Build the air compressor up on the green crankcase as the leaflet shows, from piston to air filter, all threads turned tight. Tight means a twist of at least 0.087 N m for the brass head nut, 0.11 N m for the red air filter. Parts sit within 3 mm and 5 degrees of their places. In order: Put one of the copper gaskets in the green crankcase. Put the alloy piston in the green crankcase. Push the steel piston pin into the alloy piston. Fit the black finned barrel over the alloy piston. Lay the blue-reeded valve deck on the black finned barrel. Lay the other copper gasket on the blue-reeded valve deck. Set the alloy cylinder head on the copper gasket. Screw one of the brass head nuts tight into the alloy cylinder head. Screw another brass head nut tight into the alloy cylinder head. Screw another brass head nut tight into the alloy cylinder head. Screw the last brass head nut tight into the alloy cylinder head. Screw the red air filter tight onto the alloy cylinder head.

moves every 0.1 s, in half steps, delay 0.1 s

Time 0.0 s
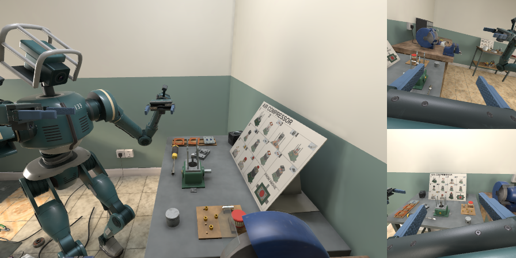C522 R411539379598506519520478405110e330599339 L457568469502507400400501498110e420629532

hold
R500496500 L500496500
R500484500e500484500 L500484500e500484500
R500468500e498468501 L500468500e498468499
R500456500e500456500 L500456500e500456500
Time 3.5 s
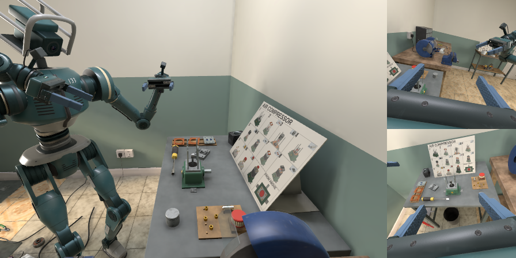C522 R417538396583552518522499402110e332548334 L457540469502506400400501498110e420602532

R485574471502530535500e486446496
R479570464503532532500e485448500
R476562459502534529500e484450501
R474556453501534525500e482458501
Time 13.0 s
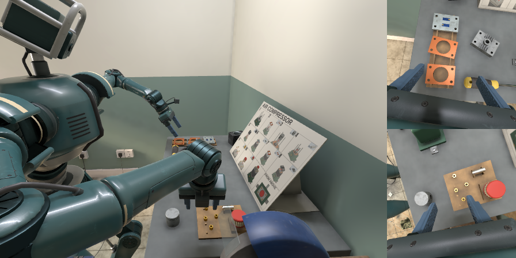C522 R503602357501593536600500497062e452541282 L477603493552585498494502400110e386536529

L474520526499486504500
L477516519499490502500
L481514516499492502500
L488508508499494502500
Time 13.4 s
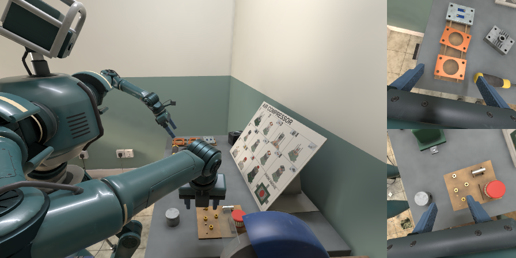C522 R503602357501593536600500497062e452541282 L472607498551586502503500400110e380537529

L496504505
hold
hold
L503502499500500500488
L508514497
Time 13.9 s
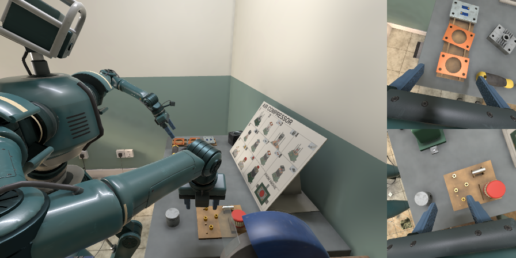C522 R503601357501593536600500497062e452541282 L471608499550587502505500400110e379536528

L517528496
L523540496500502500500
L523546496
L517540496
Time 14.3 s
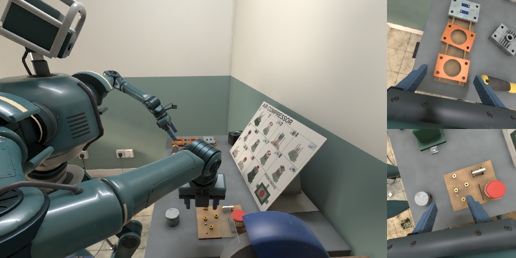C522 R503601357501593536600500497062e452541282 L474613498550587502504500400098e384539529

L508528497
L501516498
L500506500
hold
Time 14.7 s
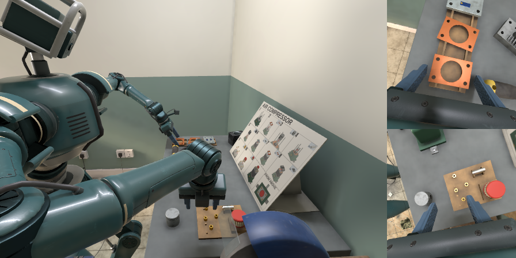C522 R503601357501593536600500497062e452541282 L476620498550587502504500400098e389541530

hold
L500500500500500500483
hold
hold
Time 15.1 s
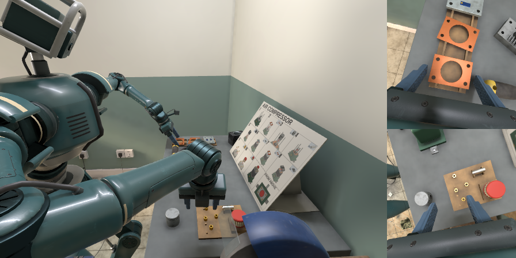C522 R503601357501593536600500497062e452541282 L476620498550587502504500400093e389541530

hold
hold
hold
L500478500
L501454498
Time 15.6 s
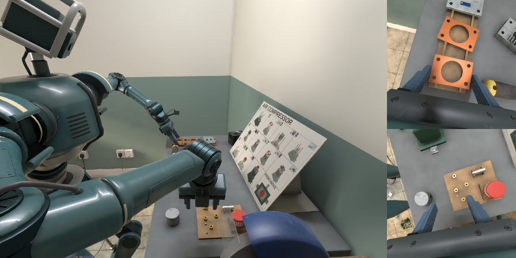C522 R503601357501593536600500497062e452541282 L476618498550587502504500400084e388541530

L504432489
L511420478
L517420462
L522426444
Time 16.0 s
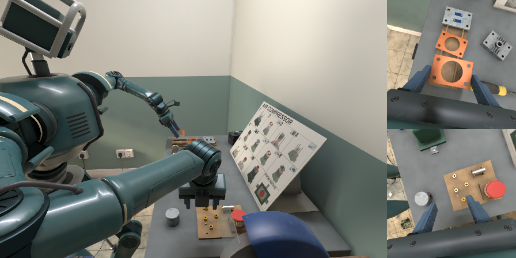C522 R503601357501593536600500497062e452541282 L477604495550587502504500400084e386539529

L528432429
L532438420
L532442414
L530446413498500499500e604508483
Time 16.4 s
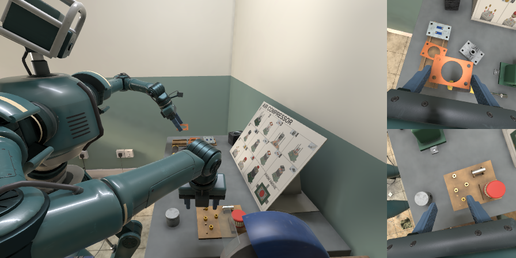C522 R503601357501593536600500497062e452541282 L484589477550587502504501400084e404544529

L524450413
L516456412
L506464408
L501472406
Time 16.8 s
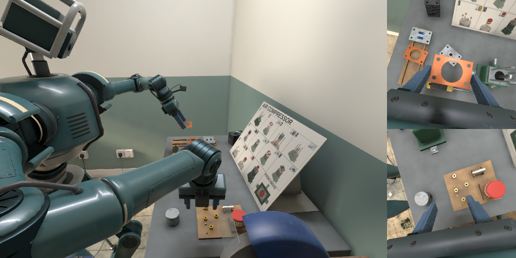C522 R503601357501593536600500497062e452541282 L487580460550587502504500400084e420544525

L493480403
L486486404e592490435
L477492401e588484429
L471496400e584488417
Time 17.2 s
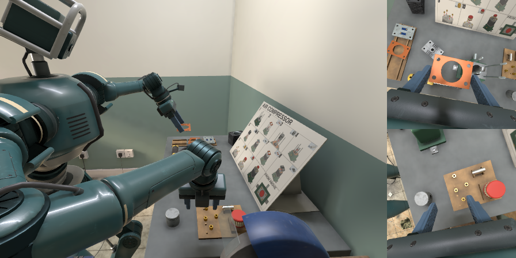C522 R503602357501593536600500497062e452541282 L485576440550587502504500400084e441543513

L468500401e577482414
L471504411e563470417
L478504431e543460435
L483502455e524462449
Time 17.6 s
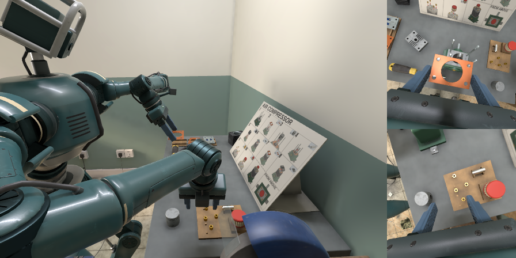C522 R503602357501593536600500497062e452541282 L479576420550587502504500400084e457538495

L492500477e511478478
L497500492498500499500
hold
hold
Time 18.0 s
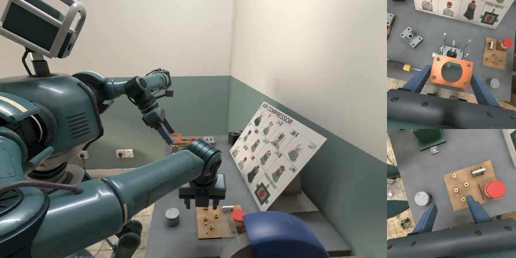C522 R503601357501593536600500497062e452541282 L477577416550587502504500400084e461533489

L523502503
L546504503
L567506505
L571508505500502500500
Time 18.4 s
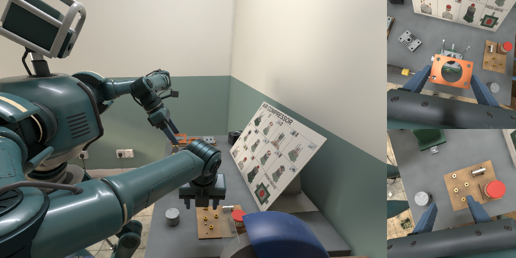C522 R503601357501593536600500497062e452541282 L484577416550587502504500400084e460534490

L559508504
L540508503
L519512501
L506516500
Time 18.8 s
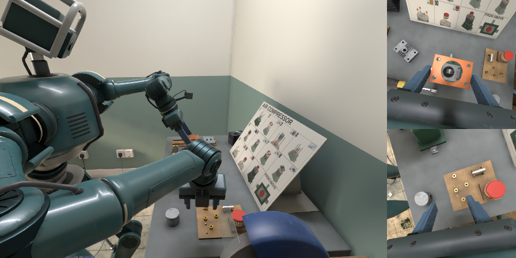C522 R503601357501593536600500497062e452541282 L495579417550587501503500400084e460536491

L500518500
L498518499
L498526499
L500538500
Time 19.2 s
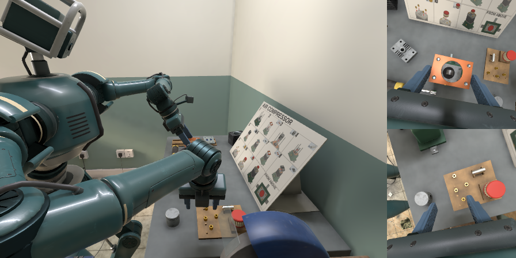C522 R503601357501593536600500497062e452541282 L495583417550587501503500400084e460538491

L500544500
L500548500
L500548500e500518500
L500550500
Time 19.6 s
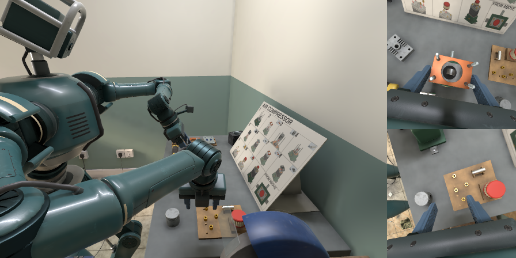C522 R503601357501593536600500497062e452541282 L495593417550587501503500400084e460543491

L500548500
L498546499
L498536499
L500524500
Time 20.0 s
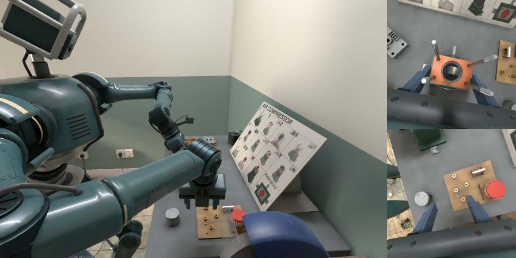C522 R503601357501593536600500497062e452541282 L495603417550587501503499400084e460548491

hold
L500504500
L500502500502500501500
hold
hold
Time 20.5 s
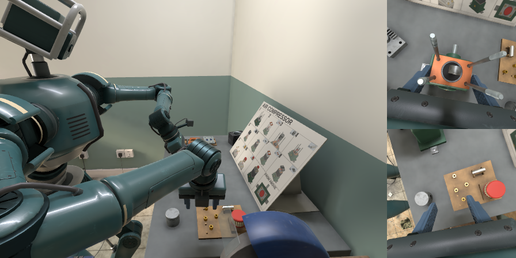C522 R503601357501593536600500497062e452541282 L495605417550587501503500400083e460550490

L500500500500500500500
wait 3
L500500500500500500515
hold
hold
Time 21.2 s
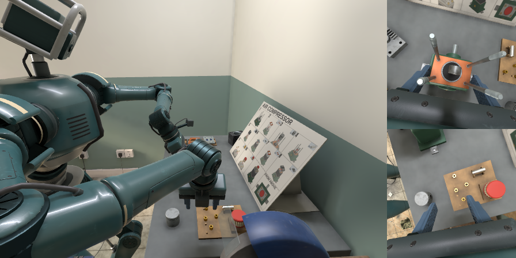C522 R503601357501593536600500497062e452541282 L495605417550587501503499400090e460550490

hold
L500498500
R488504504 L496484500
R471510508 L489462500
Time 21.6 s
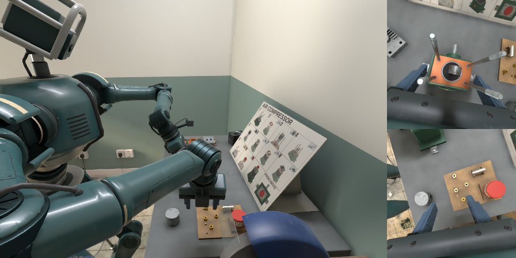C522 R503601357501593536600500497062e452541282 L495605417550587501503499400098e460550491

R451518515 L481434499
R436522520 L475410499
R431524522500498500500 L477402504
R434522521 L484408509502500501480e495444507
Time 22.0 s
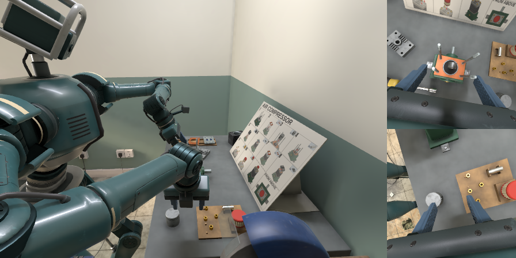C522 R492605361501593536600500497062e450542280 L490589417550586501503499400098e460544491

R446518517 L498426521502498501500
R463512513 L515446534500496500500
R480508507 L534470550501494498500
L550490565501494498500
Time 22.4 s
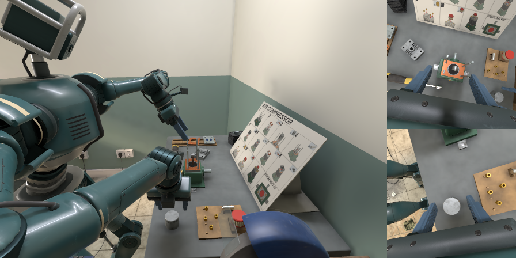C522 R482609364501593536600500498062e448544278 L492574424551586503506500400078e456534497

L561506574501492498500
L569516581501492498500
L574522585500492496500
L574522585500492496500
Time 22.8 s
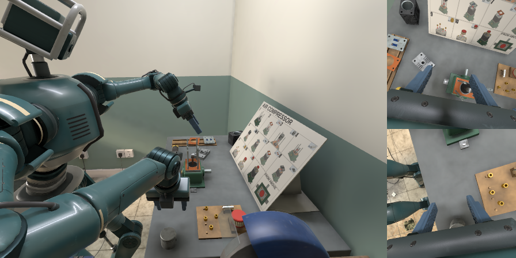C522 R482609364501593536600500498062e448544278 L505576438551586505510500401078e450537504

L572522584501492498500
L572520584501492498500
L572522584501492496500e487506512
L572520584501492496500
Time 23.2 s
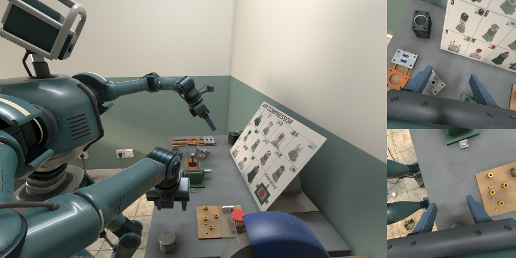C522 R482609364501593536600500498062e448544278 L523582459552585509517500401078e444541510

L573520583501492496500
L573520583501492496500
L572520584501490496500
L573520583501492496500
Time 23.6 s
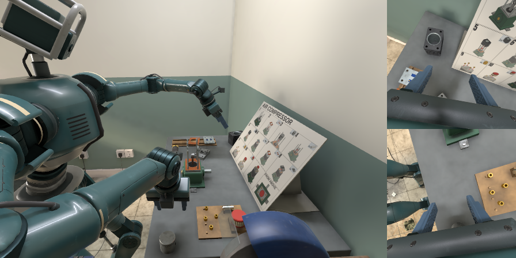C522 R482609364501593536600500498062e448544278 L536585475553584513522500403078e444542510

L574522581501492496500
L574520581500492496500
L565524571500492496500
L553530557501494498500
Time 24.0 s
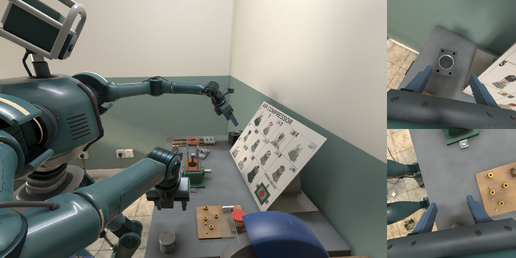C522 R482609364501593536600500498062e448544278 L553591494554582516529500404078e451546504

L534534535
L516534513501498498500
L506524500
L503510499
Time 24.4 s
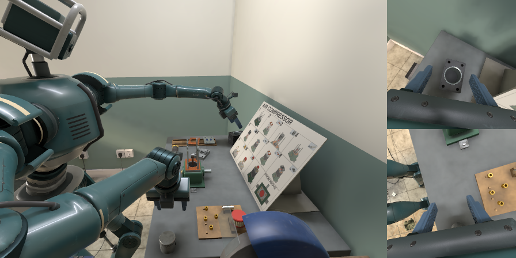C522 R482609364501593536600500498062e448544278 L558597499554582518531500405078e454549500

hold
hold
R498500478
R498500452
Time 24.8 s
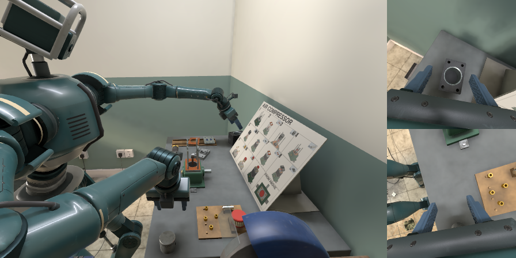C522 R482609364501593536600500498062e448544278 L558598499555582518531500405078e454549500

R496500428
R496500417500498500500
R496500428
R496500449
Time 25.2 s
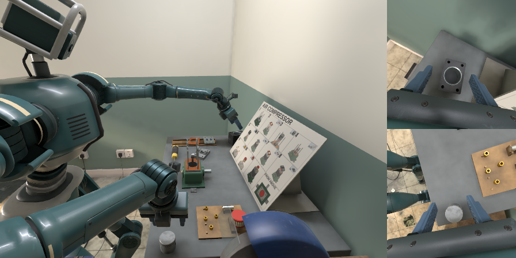C522 R481609347501593536600500499062e434544269 L558598499555582518531500405078e454549500

R500500474
hold
hold
R500500500
R500502500
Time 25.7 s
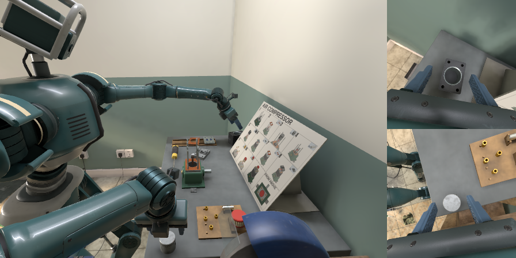C522 R481609343501593536600500499062e432544268 L558598499555582518531500405078e454549500

R498516499
R496530499e504500501
R498536499
R500530500
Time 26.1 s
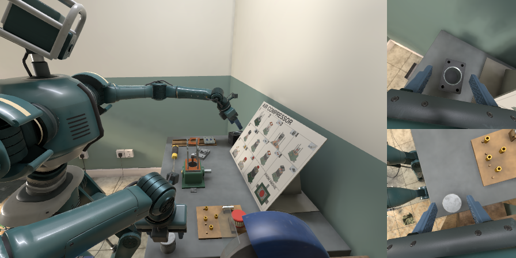C522 R480613343500593536600500499062e432544268 L558598499555582518531500405078e454549500

R499518502
hold
hold
R500500500500500500471
hold
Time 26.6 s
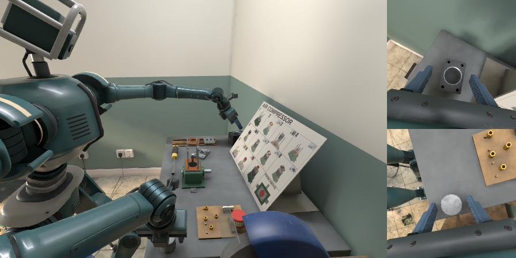C522 R481617343501593536600500499062e433545268 L558598499555582518531500405078e454549500

hold
hold
hold
hold
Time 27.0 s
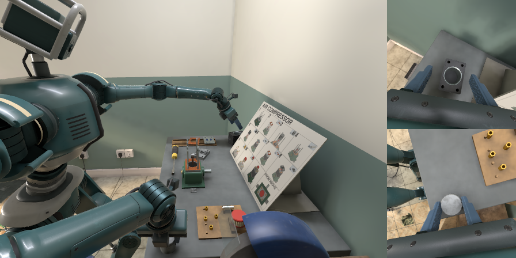C522 R481617343500593536600500499042e433545268 L558598499555582518531500405078e454549500

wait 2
R500480500
R502456505
R509440527
R517434550500498500500
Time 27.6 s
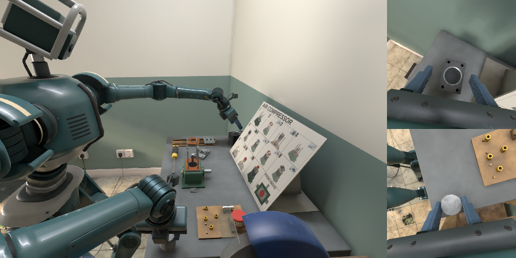C522 R481612344501593536600500499041e432544268 L558598499555582518531500405078e454549500

R523434572
R529438585500498500500
R529442589500498500500e576472558
R529444589e569468559
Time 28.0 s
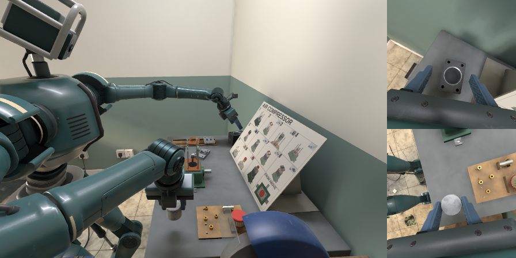C522 R485599358500593536600500500041e444541275 L558598499555582518531500405078e454549500

R529442589502498501500e566472567
R530442587e559472568
R529442589501498498500
R529444589501496498500
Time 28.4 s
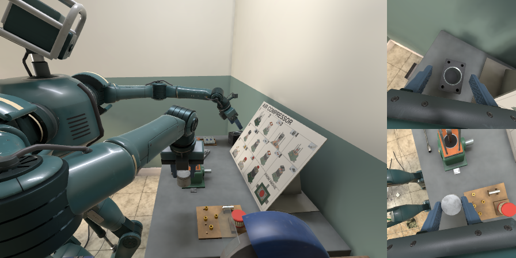C522 R491586377499593536600501501041e458534289 L558598499555582518531500405078e454549500

R528444586
R526450577
R520460559
R514474540
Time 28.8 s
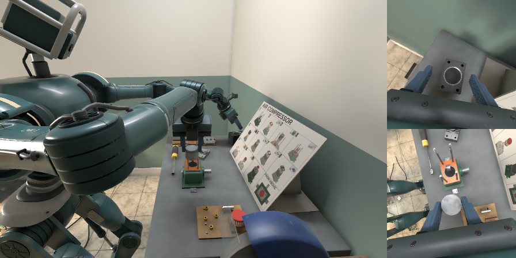C522 R497574397498593536600500503041e469527309 L558598499554582518531500405078e454549500

R507486520501498498500
R502494507
hold
hold
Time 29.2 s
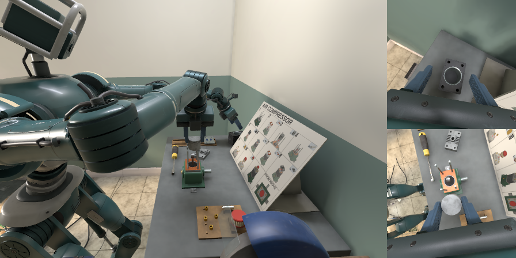C522 R499571400499593536600500504041e470527312 L558598499555582518531500405078e454549500

R500500517
R496500537
R494502558
R492502568
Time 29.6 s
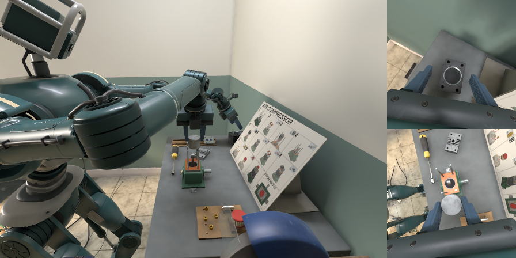C522 R498571404499593536600500504041e471526315 L558598499555582518531500405078e454549500

R493504562500498500500e510490556
R494508547e505492541
R497520525e505506521
R497536507
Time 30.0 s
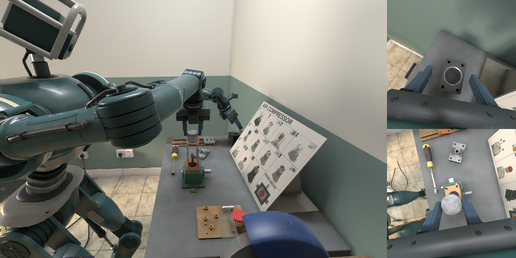C522 R497573418498593536600500505041e473526327 L558598499555582518531500405078e454549500

R499546502
R500546500
R500542500
R500534500
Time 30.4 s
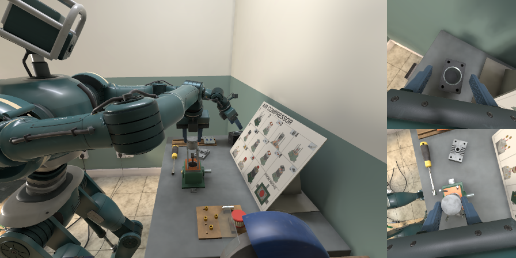C522 R497581418498593536600500505041e474529327 L558598499555582518531500405078e454549500

R498520499
hold
hold
hold
